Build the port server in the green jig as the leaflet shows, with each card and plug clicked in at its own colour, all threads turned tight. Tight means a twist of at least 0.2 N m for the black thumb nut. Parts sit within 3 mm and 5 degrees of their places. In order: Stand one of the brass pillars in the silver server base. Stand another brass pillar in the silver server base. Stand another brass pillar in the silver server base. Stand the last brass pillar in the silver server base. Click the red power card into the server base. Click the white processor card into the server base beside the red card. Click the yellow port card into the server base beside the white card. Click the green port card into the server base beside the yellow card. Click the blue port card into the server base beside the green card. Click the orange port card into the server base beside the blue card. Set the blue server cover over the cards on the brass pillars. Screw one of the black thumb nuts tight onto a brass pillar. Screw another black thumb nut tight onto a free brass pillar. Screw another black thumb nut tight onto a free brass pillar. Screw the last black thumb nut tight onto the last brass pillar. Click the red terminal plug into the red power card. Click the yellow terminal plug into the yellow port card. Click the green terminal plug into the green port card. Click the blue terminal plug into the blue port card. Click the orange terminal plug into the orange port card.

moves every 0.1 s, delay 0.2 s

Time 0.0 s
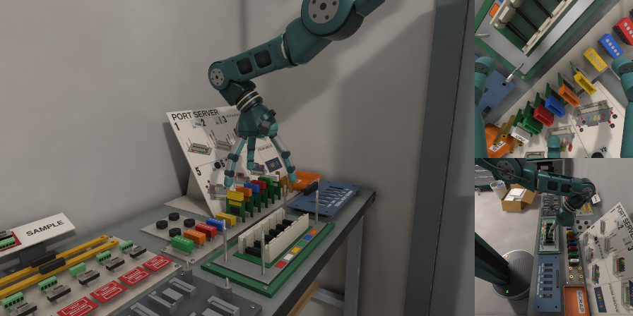C512 R511549424500600500408500538148t500416653i573542653m427542653e543468392

hold
R498498506503503501500t500506500i495497500m505497500
R495495517509509503500t500512500i490494500m510494500
R493492524513513504500t500511500i490494500m510494500
R493490526514514504500t500508500i491495500m509495500
R494487528515516505500t500506500i491495500m509495500
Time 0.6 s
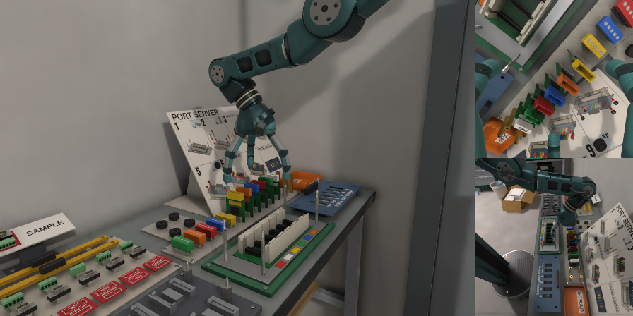C512 R509547431497599512413492548129t500427653i563537653m437537653e544469393

R495485531516519506500t500505500i491495500m509495500
R497481533517522508500t500506500i491495500m509495500
R500477535518525509500t500507500i491495500m509495500
R505474536518529511500t500508500i490494500m510494500
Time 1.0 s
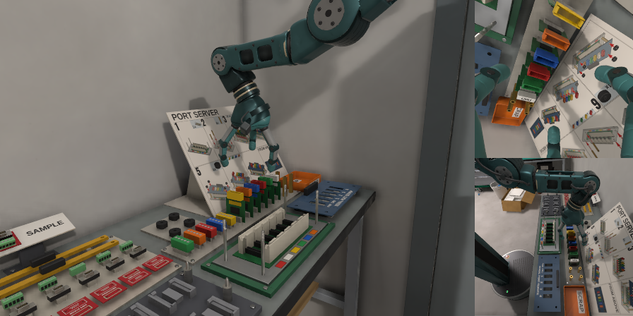C512 R507540445496593536431471566108t500434653i553530653m447530653e546471393

R509471536518532513500t500508500i490494500m510494500
R517471534516536515500t500508500i490494500m510494500
R524472531513539518500t500508500i490494500m510494500
R535480525507541521500t500508500i489494500m511494500
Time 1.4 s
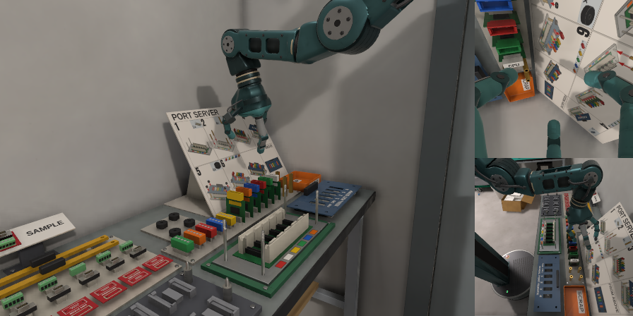C512 R511528461504580560476443578083t500445653i541524653m459524653e552475394

R545490519499542525500t500510500i489494500m511494500
R554506509490538528500t500512500i489493500m511493500
R560521498483533531500t500512500i489493500m511493500
R562527485481530532500t500513499i488493499m511493499
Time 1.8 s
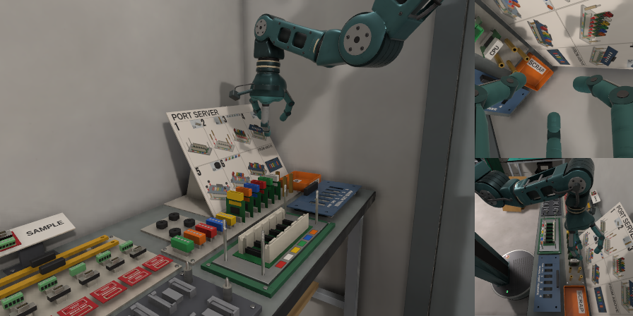C512 R530523468511583554544447572055t500457653i528516653m472516653e567483396

R560525474483530528500t500513499i494497499m506497499
R556518468486533520500t500513500i495497500m505497500
R553510465489538511500t500512500i498499500
R549504465490541504500t500504498i491495496m509495496
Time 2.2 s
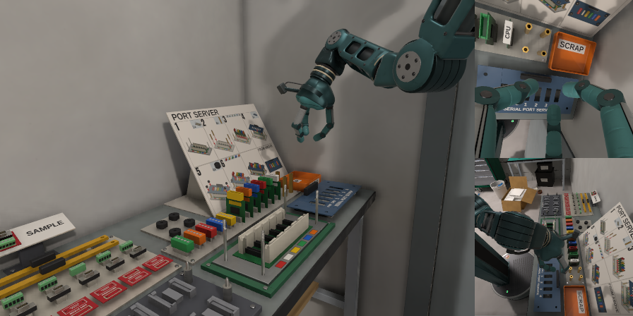C512 R556534458493595531588491547029t500474652i518510653m482510652e589495386

R545500468491541501500t500515492i478487486m522487486
R542498471492539500500t500504499i496498498m504498498
R539498473493536501500t500510497i492495496m508495496
R536499475493532502500t500513494i484491489m516491489
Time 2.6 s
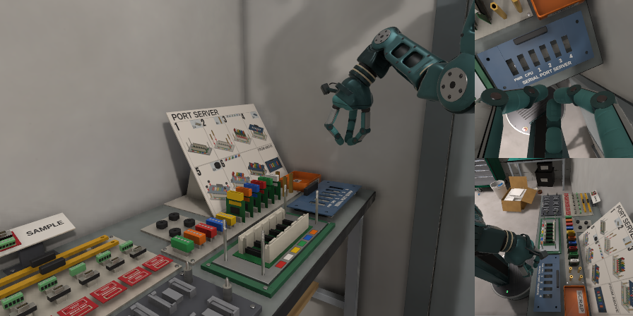C512 R577534443504598519599499488002t500487648i507504647m494504647e596502368

R533500477494529502500t500494504i509505505m491505505
R530503479494525503500t500490505
R527505481495522503500m490506504
R524505482495519503500
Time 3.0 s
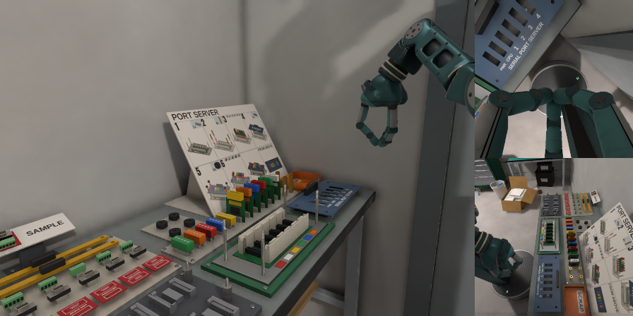C512 R591535432505600508584500446011t500484651i512507651m489507651e598503358

R522505483495517504500
R515504488496512503500
R506502494498505501500
hold
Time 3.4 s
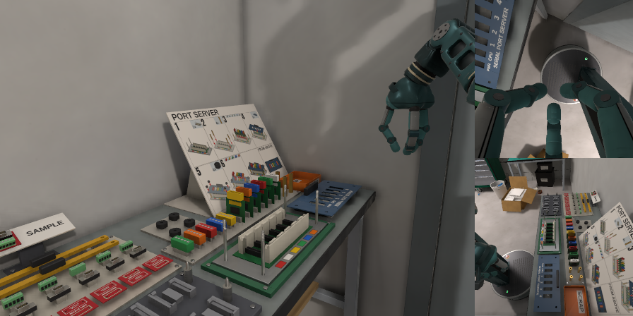C512 R600537424500600500568500427021t500481652i516509653m484510652e598504352

hold
R500500501
B505500506
B517500519
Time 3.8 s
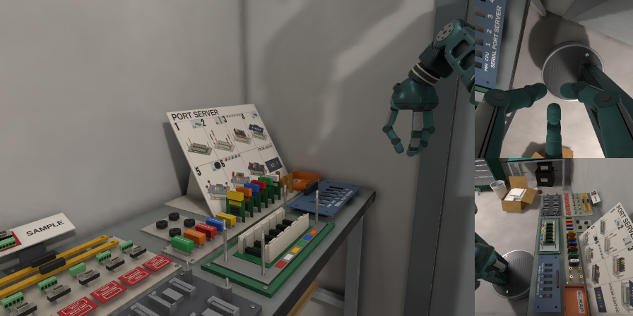C512 R600537424500600500568500426021t500481652i516509653m483510652e598504352

R498500500 B532501537
B545502553
B552503560
R494501501 B552503560
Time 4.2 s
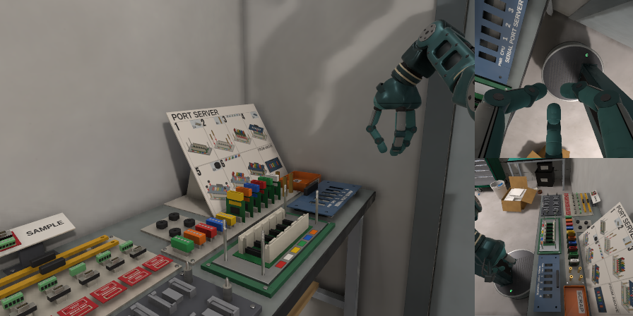C512 R582537426499600500575501434021t500481652i516509653m483510652e586504354

B545502552
B534501538
B519501521
B506500510
